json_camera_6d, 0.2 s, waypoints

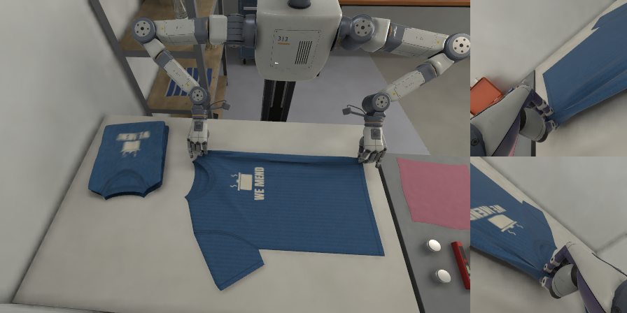R -126 -17 959, 1 73 68, -8 68 -73, 0, tips 16 33 123, 21 47 125, 3 47 125, -12 47 122, -28 85 110. L 497 16 921, 1 73 68, 8 -68 73, 0, tips 16 -33 123, 21 -47 125, 4 -44 124, -12 -47 122, -28 -86 110. Base. Camera 1641, -2 -54 -84
{"right": {"position": [-0.126, -0.017, 0.959], "rotation": [0.997, 0.050, -0.064, -0.081, 0.681, -0.727], "gripper": 0.000, "thumb": [0.016, 0.033, 0.123], "index": [0.021, 0.047, 0.125], "middle": [0.003, 0.047, 0.125], "ring": [-0.012, 0.047, 0.122], "little": [-0.028, 0.085, 0.110]}, "left": {"position": [0.497, 0.016, 0.921], "rotation": [-0.997, -0.048, 0.062, 0.079, -0.681, 0.728], "gripper": 0.000, "thumb": [0.016, -0.033, 0.123], "index": [0.021, -0.047, 0.125], "middle": [0.004, -0.044, 0.124], "ring": [-0.012, -0.047, 0.122], "little": [-0.028, -0.086, 0.110]}, "base": [0.000, 0.000, 0.000]}

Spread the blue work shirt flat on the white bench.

{"right": {"position": [-0.125, -0.023, 0.971], "rotation": [0.997, 0.048, -0.066, -0.082, 0.675, -0.733], "gripper": 0.000, "thumb": [0.020, 0.070, 0.104], "index": [0.018, 0.025, 0.113], "middle": [0.005, 0.036, 0.119], "ring": [-0.012, 0.047, 0.122], "little": [-0.028, 0.086, 0.110]}, "left": {"position": [0.498, 0.009, 0.932], "rotation": [-0.997, -0.047, 0.064, 0.079, -0.680, 0.729], "gripper": 0.000, "thumb": [0.019, -0.068, 0.106], "index": [0.018, -0.026, 0.113], "middle": [0.006, -0.036, 0.119], "ring": [-0.012, -0.047, 0.122], "little": [-0.027, -0.087, 0.110]}, "base": [0.000, 0.000, 0.000]}
